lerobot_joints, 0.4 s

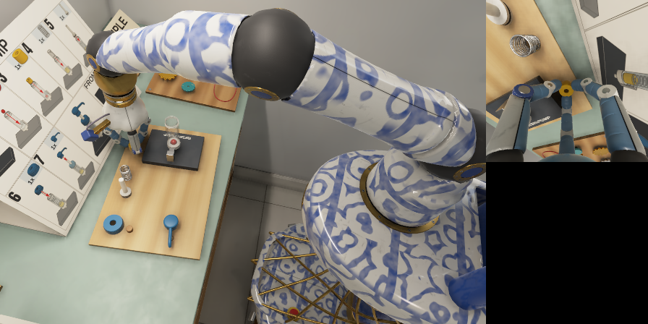R joints -24 63 -37 72 39 58 26, 637 41 26, 0 0 -100, 72 -70 0, 18, tips 0 -18 146, 15 8 146, -15 8 146. Torso joints 538. Base. Camera 310 412 653, 10 -56 -82, -93 -33 12
{"j1.pos": -24.2, "j2.pos": 62.8, "j3.pos": -36.8, "j4.pos": 71.8, "j5.pos": 39.3, "j6.pos": 57.5, "j7.pos": 26.0, "grip.pos": 13, "thumb_x.pos": 0.0, "thumb_y.pos": -18.4, "thumb_z.pos": 145.7, "index_x.pos": 14.5, "index_y.pos": 8.0, "index_z.pos": 145.6, "middle_x.pos": -14.5, "middle_y.pos": 8.0, "middle_z.pos": 145.5, "t1.pos": 538.2, "forward.pos": 0.0, "left.pos": 0.0, "turn_left.pos": 0.0}

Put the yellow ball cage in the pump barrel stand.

{"j1.pos": -24.6, "j2.pos": 61.3, "j3.pos": -37.3, "j4.pos": 72.3, "j5.pos": 38.7, "j6.pos": 58.5, "j7.pos": 26.2, "grip.pos": 2, "thumb_x.pos": 0.0, "thumb_y.pos": -11.7, "thumb_z.pos": 142.9, "index_x.pos": 5.5, "index_y.pos": 3.0, "index_z.pos": 141.0, "middle_x.pos": -5.4, "middle_y.pos": 3.0, "middle_z.pos": 140.9, "t1.pos": 538.3, "forward.pos": 0.0, "left.pos": 0.0, "turn_left.pos": 0.0}
